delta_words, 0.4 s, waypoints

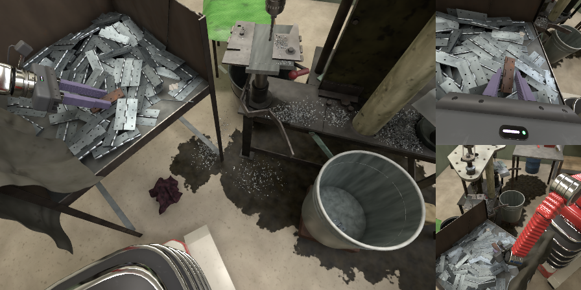R -369 534 436, 62 73 28, 47 -6 -88, 38. Camera 1147, -6 89 46, 100 7 0

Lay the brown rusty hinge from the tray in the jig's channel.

R right 0 close 38
